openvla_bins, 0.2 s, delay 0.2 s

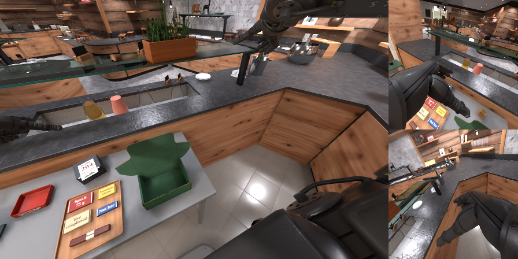R 162 -259 384, -42 -7 90, 89 -23 39, 81, tips 13 -10 103, 18 89 104, 3 90 105, -11 90 102, -24 88 86. L -354 -11 297, 22 -3 98, 97 15 -21, 81, tips 13 10 103, 18 -89 104, 3 -89 105, -11 -90 102, -24 -88 86. Base. Head -25 43. Camera 1519, 0 -73 -69

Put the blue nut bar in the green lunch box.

127 128 128 128 128 128 255 128 128 128 128 128 128 128 128 128 128 128 128 128 128 128 127 128 128 128 128 128 255 128 128 128 128 128 128 128 128 128 128 128 128 128 128 128 128 128 128 128 128
